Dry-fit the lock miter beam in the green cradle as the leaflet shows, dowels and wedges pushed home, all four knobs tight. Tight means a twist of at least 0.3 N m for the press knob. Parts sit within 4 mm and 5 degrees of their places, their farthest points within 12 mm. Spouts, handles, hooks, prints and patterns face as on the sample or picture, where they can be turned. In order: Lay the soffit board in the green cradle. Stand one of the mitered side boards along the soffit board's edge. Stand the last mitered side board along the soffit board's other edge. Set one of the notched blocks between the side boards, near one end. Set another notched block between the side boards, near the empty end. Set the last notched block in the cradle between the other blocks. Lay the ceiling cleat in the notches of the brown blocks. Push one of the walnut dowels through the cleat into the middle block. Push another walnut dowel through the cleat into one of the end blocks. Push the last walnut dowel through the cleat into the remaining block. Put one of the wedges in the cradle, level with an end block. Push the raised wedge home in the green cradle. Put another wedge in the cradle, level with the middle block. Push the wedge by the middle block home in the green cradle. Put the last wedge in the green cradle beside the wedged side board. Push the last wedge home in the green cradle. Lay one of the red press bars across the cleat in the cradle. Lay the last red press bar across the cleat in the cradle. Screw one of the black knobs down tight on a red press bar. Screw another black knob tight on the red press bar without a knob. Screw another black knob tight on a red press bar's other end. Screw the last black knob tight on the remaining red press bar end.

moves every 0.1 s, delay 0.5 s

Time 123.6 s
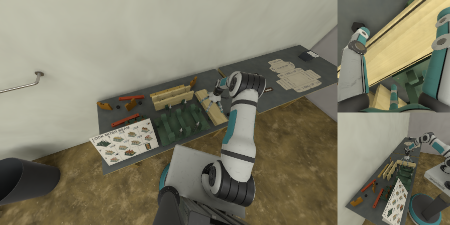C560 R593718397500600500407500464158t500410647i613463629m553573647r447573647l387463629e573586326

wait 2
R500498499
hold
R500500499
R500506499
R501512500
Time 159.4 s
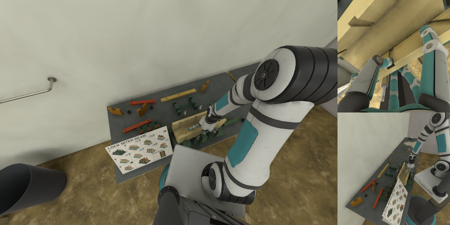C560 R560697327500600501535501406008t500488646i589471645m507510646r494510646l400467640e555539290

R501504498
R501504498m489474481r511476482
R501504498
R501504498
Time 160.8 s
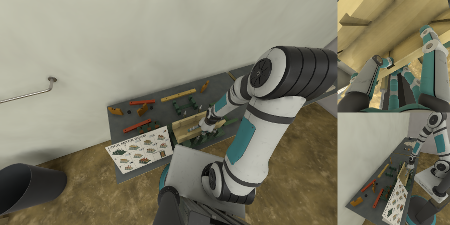C560 R560700327500600501535501406009t500487646i589471645m507510646r493510646l400467640e556541293

Rt500493500i508497496m505506500r495506500l496499497
Rt500488500i513496492m508510500r492510500l494498495
Ri513496492m507510501l491497492
Ri513496491m505506501r495506501l491497492
Rt500498501i510497493l492498493
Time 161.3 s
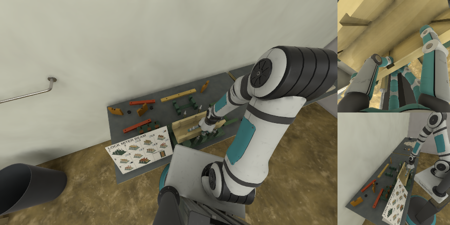C560 R560700327500600501535501406014t500485646i589471645m508512646r492512646l400467640e556541293

R500498498i508497494l495498496
R500489498i506498495
R499478499t500498500m501502500r499501500
R493466503500496500500i503499497
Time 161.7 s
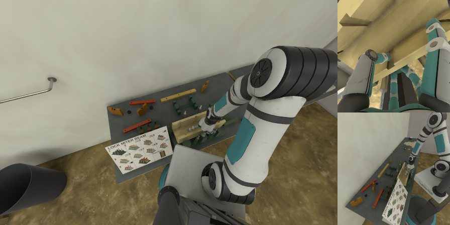C560 R560700327500600501535501406037t500473646i604466636m516522647r485522646l391465633e556542293

R484461507500490500500r499501500
R474468512500480500500r499501500
R466480516500471500500
R462489518499467500500
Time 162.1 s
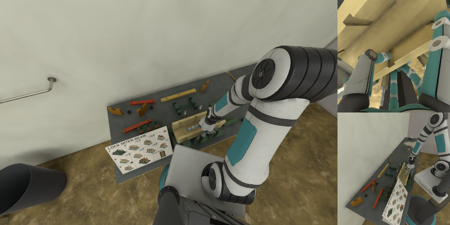C560 R560696327500600501535501406039t500473647i611464631m516522647r484522646l387463629e555539288

R463494518499466500500
R464497517500466501500
R464499516500467501500
R464500516500467501500
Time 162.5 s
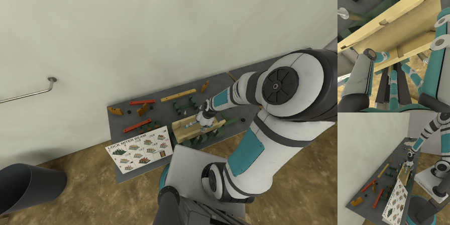C560 R550683332501600502559501419042t500471647i613463629m517523647r483523646l388463630e550534278

R463501517500467501500
R463502517500467501500
R464503517500467501500
R464504517500467501500
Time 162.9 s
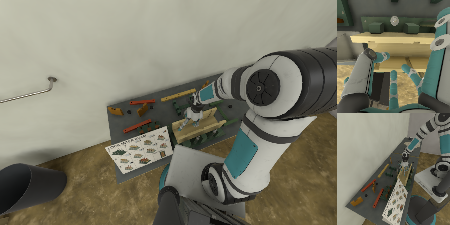C560 R533682340500600501591500458042t500471647i613463629m517524647r483523646l388463630e544535281

R464504516500467500500
R463504516500467500500
R463505516500467501500
R464505516500467501500
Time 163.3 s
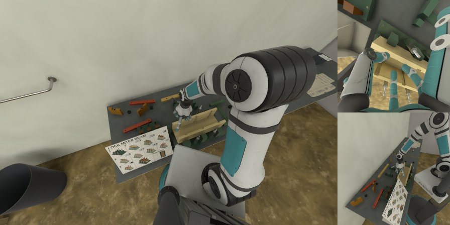C560 R518683348500600500600500506042t500471647i613463629m517524647r483523646l388463630e537539288

R465505516501467501500
R464505517501467501500
R464505517500467500500
R464505516500466500500
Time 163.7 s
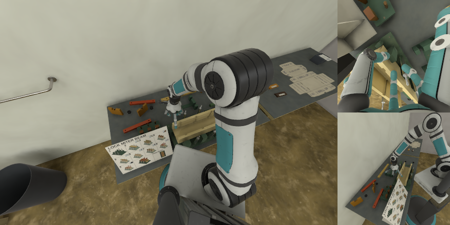C560 R501685355500600500585500553042t500471647i613463629m517524647r483523646l388463630e529545294

R464506516500466501500
R464506516501467501500
R464506516501467500500
R464507516500467500500
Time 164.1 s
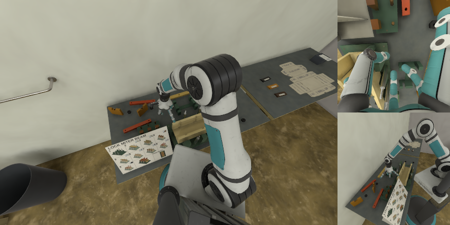C560 R486688363500600499550500587042t500471647i613463629m517524647r483523646l388463630e521553300

R464508517500467501500
R464508516501467501500
R465509516501467500500
R465511516501466500500
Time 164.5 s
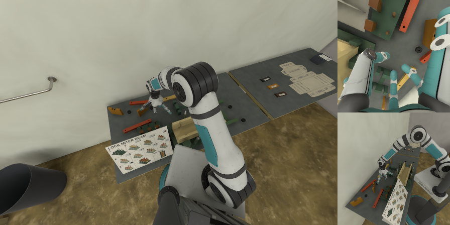C560 R470691370500600500502500600042t500471647i613463629m517524647r483523646l388463630e513562305

R464513516500468501500
R465517515500474501500
R469521514501481501500
R481521509501490501500
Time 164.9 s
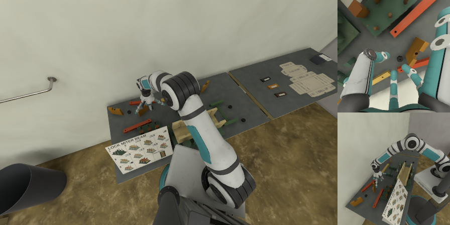C560 R454695378501600500454501589042t500471647i613463629m517524647r483523646l388463630e505575309

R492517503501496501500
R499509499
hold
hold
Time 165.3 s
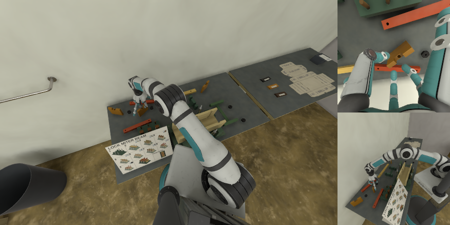C560 R440702384501600499423501564042t500471647i613463629m517524647r483523646l388463630e497594313

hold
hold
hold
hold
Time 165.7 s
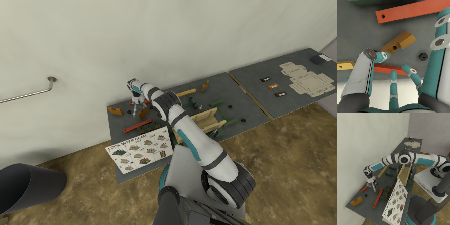C560 R438708386500600500421500561042t500471647i613463629m517524647r483523646l388463630e496600314

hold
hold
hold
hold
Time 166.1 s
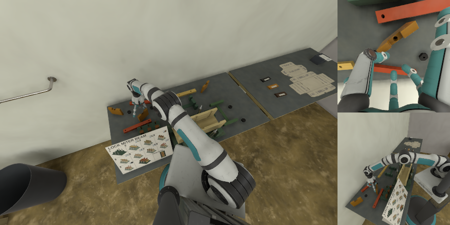C560 R438708386500600500421500562042t500471647i613463629m517524647r483523646l388463630e496600314

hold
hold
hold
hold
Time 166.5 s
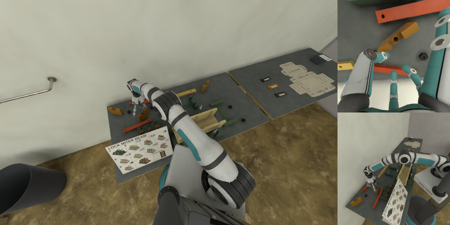C560 R438708386500600500421500562042t500471647i613463629m517524647r483523646l388463630e496600314

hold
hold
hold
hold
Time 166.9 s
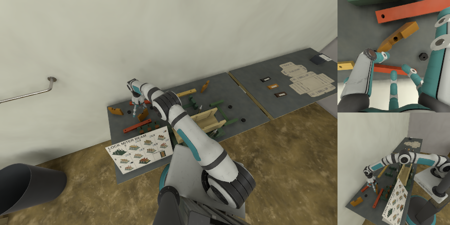C560 R438708386500600500421500562042t500471647i613463629m517524647r483523646l388463630e496600314

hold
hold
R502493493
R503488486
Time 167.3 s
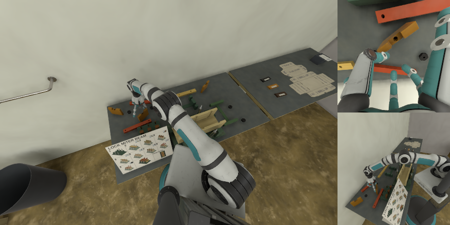C560 R438708386500600500421500562042t500471647i613463629m517524647r483523646l388463630e496600314

R505483478
R506484473
R506495474
R505508479
R503514488
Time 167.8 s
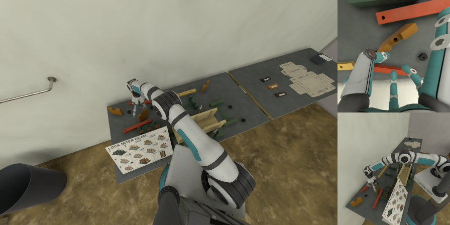C560 R438705383500600500421500562042t500471647i613463629m517524647r483523646l388463630e496595312

R501511495
R501506498
R501501499
hold
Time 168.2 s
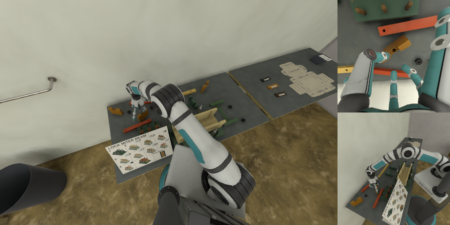C560 R440704374500600500421500562042t500471647i613463629m517524647r483523646l388463630e496585309

hold
R501506498
R501514498500499499500
R501519499
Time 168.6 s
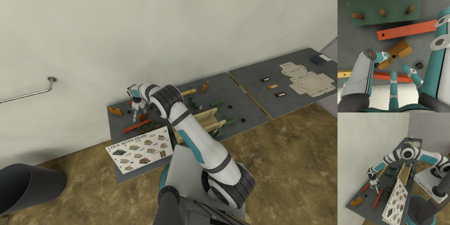C560 R440707372500600500421500562042t500471647i613463629m517524647r483523646l388463630e496586309

R500518499
R501517499
R501513499
R501510498
R501508498
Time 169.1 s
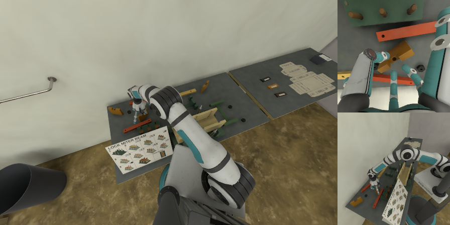C560 R440713372501600500421501561042t500471647i613463629m517524647r483523646l388463630e495590310

hold
hold
R500498500
hold
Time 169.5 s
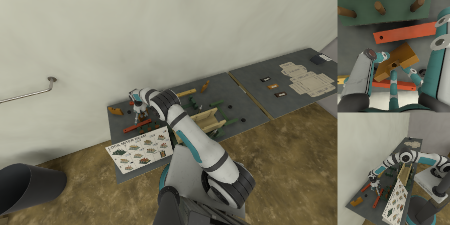C560 R440720372501600500421501561042t500471647i613463629m517524647r483523646l388463630e494595311

hold
Rt500502500m499498500r501499500
Rt500505500m497496500r503496500
Rt500505500m497496500
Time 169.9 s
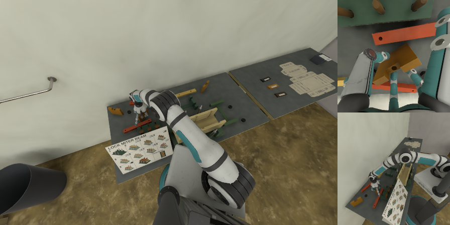C560 R440721372501600500421501561042t500471647i613463629m517524647r483523646l388463630e494596311

Rt500505500m497495500r503496500
Rt500505500m497495500r503496500
Rt500505500m497495500r503496500
Rt500505500m496495500r503496500
Rt500505500m496495500r503496500
Rt500505500m496495500r503496500
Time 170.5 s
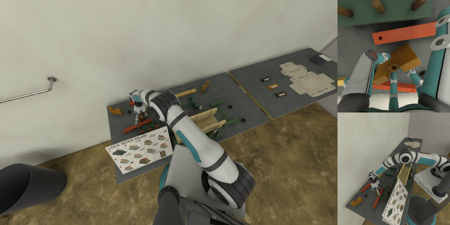C560 R440721372501600500421501561034t500475647i613463629m515520647r485520647l388463630e494596311

Rt500505500m496495499r503496500
Rt500500499m499499499r503495500
Rt500507496i499500501m495493496r503495497
Rt500519488i496501504m490485489r509487490l502501502
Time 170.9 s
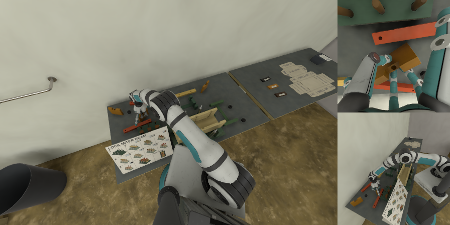C560 R440721372501600500421501561023t500481647i613463629m511515647r488516647l388463630e494596311

Rt500529480i494502505m485478483r514480483l505502505
R501497498t500531477i494502505m485476481r515479482l507503506
R501489498i494502505r513479483l507502506
R501479499t500529478i494502505l506502505
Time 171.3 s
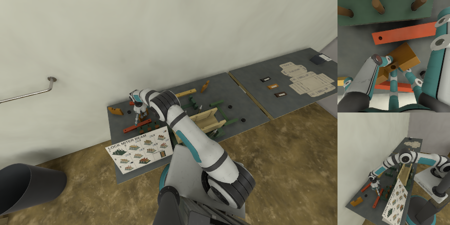C560 R440720372501600500421501561018t500483648i613463629m509514648r490513648l388463630e494596311

R504467499500498501500i494502505m487476481r512479483l506502505
R509459497500496501500i494502504
R519455495500492501500i494502504
R528456492500489501500i494502504
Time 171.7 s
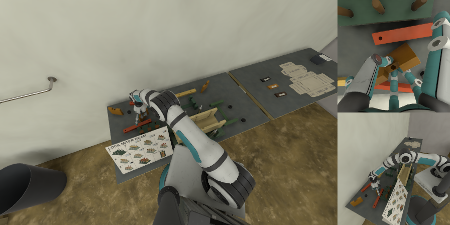C560 R440719372501600500421501561013t500485646i606465634m507512646r493512646l394466635e494595311

R537461491500487501500i494502504m488476482r511478484
R542466491500486501500
R546472490500486501500
R547475489500486501500
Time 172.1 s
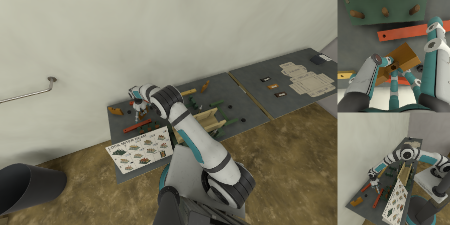C560 R443706372499600500418499558013t500485646i600467639m507512646r493512645l399467639e499581308

R548478487500486501500m489475481
R547478485500486501500
R547478482500486501500
R546477480500486502500
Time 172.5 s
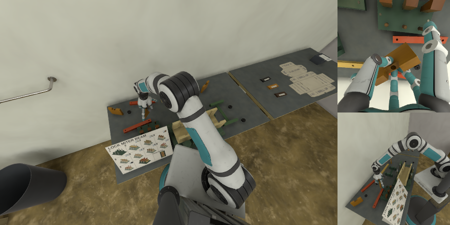C560 R458691369497600500409497540013t500485646i594469643m507512646r493512645l400467640e510562303

R544478477499486501500m489475482r510478484
R543478475499486501500
R541478473499486501500
R540478471499487501500
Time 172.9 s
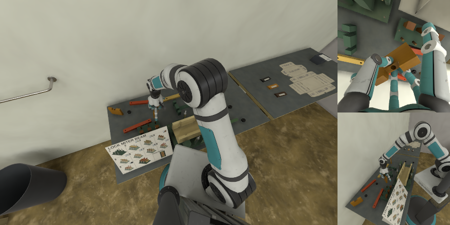C560 R478682363495600500402495521013t500485646i594469644m507512646r493512645l400467640e522549296

R539480468499487501500m490474481r509477483
R539482466499486501500
R539489465499486501500
R538499467499486501500
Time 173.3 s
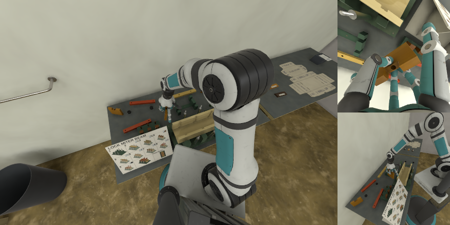C560 R499671352492600498400492497013t500485646i594469644m507512646r493512645l400467640e534539285

R530515474499489501500
R521528482499493500500m491474482r509477484
R511529491499496499500
R504520497
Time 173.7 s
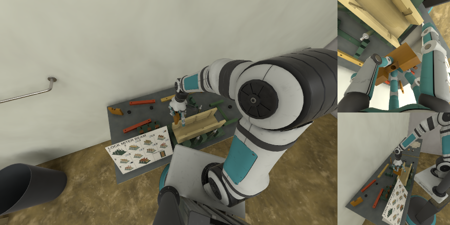C560 R513665340491599496403490480013t500485646i594469644m507512646r493512645l400467640e543532271

R501510499
hold
hold
Rm492474482r508477484
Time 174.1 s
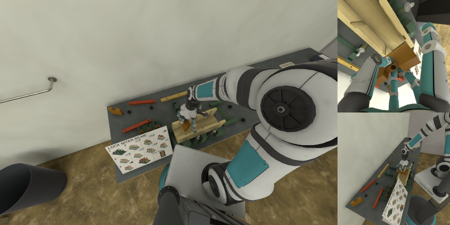C560 R524673331490599493406488467013t500485646i594469644m507512646r493512645l400467640e544532273

hold
R499500498
R498502497500501499500
R498504497r507477485
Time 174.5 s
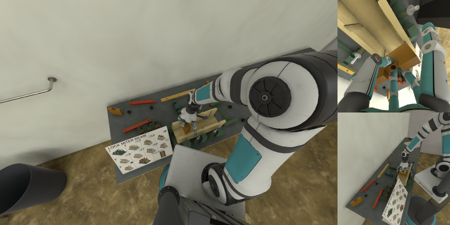C560 R525677330491599493407489466013t500485646i594469644m507512646r493512645l400467640e544533275

R499505498
R501504499
R501502500
R501501500
